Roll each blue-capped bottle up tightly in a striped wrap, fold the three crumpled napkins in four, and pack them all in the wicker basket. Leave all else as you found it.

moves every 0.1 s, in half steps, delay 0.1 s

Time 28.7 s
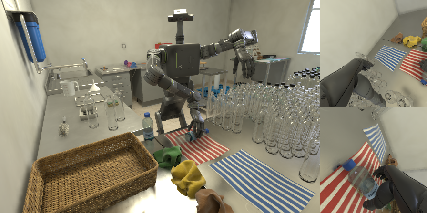C522 R546636475463591481546500411081t515499624i521594625m504595625r488595621l473594607e488548491 L609552485500600500488500599096t515512623i521394624m504394625r487393622l472396602e656508571

R484466522515500473500i500498500m500499500r500495500
R464486536516500468500t500510501i500495501m500497501r500493500l500495502
R451500549516500470500t500505500i500495500m500495500r500496500
R448502555515500473500t500505500i500495500m500492500r500494500l500495501e406504521
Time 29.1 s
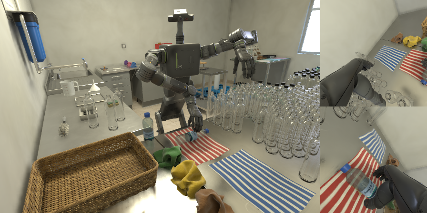C522 R545630479479597489546500411073t515504624i521591625m504593625r488590621l473591608e475544492 L609552485500600500488500599096t515512623i521394624m504394625r487393622l472396602e656508571

R448504557513500475500t500503500i500496500m500495500r500495500l500496500e413506526
R453508559512500477500t500504500i500495500m500495500r500495500l500497500e420508528
R465524550507500486500t500504500i500495500m500495500r500495500l500496500
R476540542505500493500t500504500i500495500m500495500r500495500l500496500
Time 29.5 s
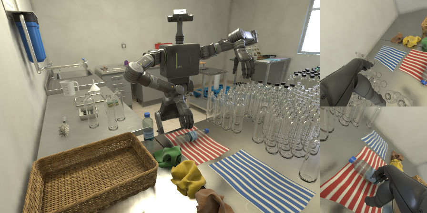C522 R536631491497600498546500411060t515510625i521584626m504585625r488583621l473585609e457546497 L608552485500600500488500599096t515512623i521394624m504394625r487393622l472396602e656508571

R488554529t500504500i500495500m500495500l500496500
R493554518t500504500m500496500
R498546509t500504500m500499500l500499500
R499532504t501511498i500494499m500497499e511520502
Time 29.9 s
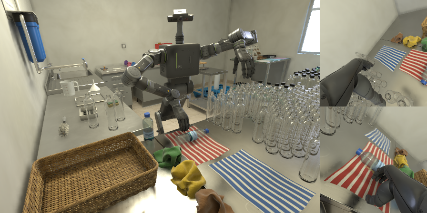C522 R532640497500600500546500411049t515515624i521578625m504579625r488579621l473581609e455553499 L609552485500600500488500599096t515512623i521394624m504394625r487393622l472396602e656508571

R498516502t500501500i500498500m500499500e508506498
R498504502i500501500
hold
hold
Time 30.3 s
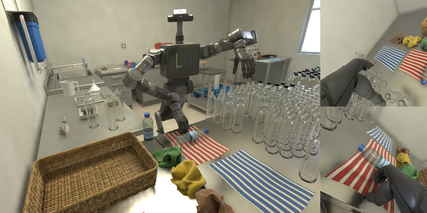C522 R532645497500600501546500411043t515519624i521575625m504577625r488579621l473580609e456555499 L609552485500600500488500599096t515512623i521394624m504394625r487393622l472396602e656508571

Rt500499500
R502500500
R505504497
R509508494
R509510494
